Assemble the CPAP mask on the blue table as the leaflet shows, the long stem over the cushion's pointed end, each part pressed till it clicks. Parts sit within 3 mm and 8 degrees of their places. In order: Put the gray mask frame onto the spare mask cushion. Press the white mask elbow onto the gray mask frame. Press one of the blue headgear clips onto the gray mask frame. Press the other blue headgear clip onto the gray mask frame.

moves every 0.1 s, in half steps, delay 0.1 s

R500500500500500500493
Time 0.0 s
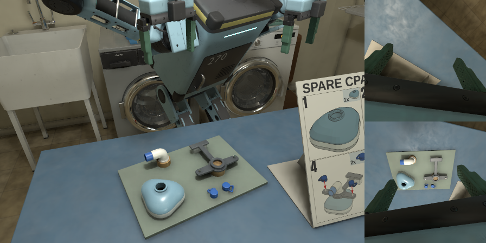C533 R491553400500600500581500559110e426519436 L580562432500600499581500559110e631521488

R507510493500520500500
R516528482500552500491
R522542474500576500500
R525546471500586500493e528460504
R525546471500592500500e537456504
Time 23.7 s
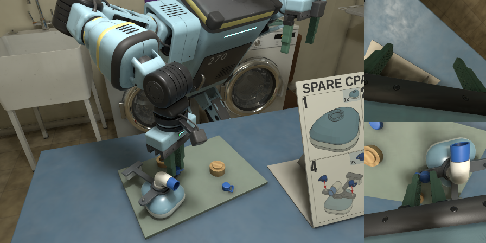C533 R491608361500600500436500423018e439529413 L580561432500600499581500559110e631521488

R495520494
R495518494
R496510496
R499502499
R499494499
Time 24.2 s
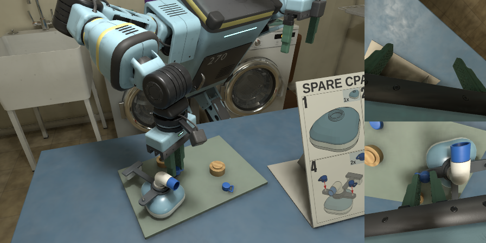C533 R491608361501600500436501423018e439530413 L580562432500600499581500559110e631521488

R499490499
R500490500
R501494501
hold
hold
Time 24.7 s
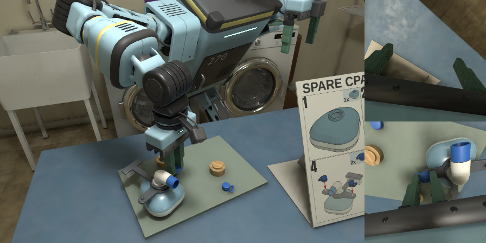C533 R491607361500600500436500423018e439529413 L580561432500600499581500559110e631521488

R500504500
R500508500500500500513
hold
hold
hold
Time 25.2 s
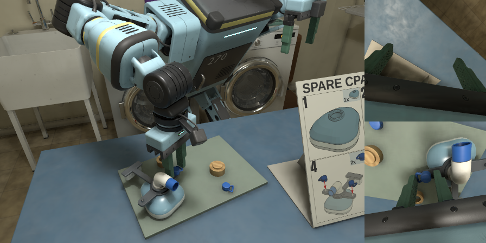C533 R491608361500600500436500423031e439529413 L580562432500600499581500559110e631521488

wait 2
R510480499500496500500
R524462497500490500503
R558466493500480500500
R591486490500470500503
R608508488500466500500
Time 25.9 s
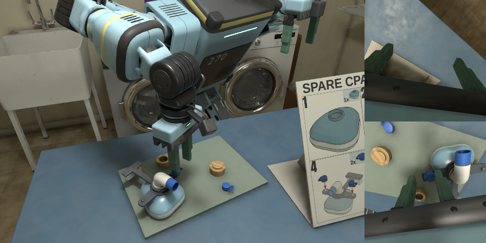C533 R497602360500600500442500419034e443525411 L580561432501600499581500559110e631521488

R602524488500466500500
R575538491499472499500
R546540494499480499500
R520526498
hold
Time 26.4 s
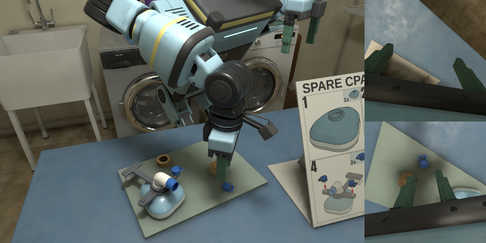C533 R519608358499600500466500406037e463524402 L580562432500600499581500559110e631521488

hold
hold
hold
R499518499
R499534499500500500497
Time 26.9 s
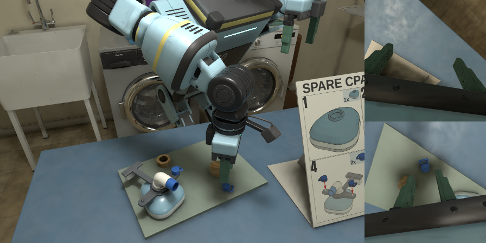C533 R520609358500600500467500406037e464524402 L580562432500600499581500559110e631521488

R500544500
R500542500500500500497
R500534500
R500522500
hold
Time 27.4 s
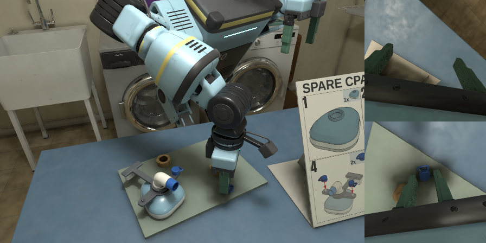C533 R520619358500600500467500406031e466528399 L580562432500600499581500559110e631521488

hold
R500500500
hold
R500500500501500499469
hold
R500500500500500500500
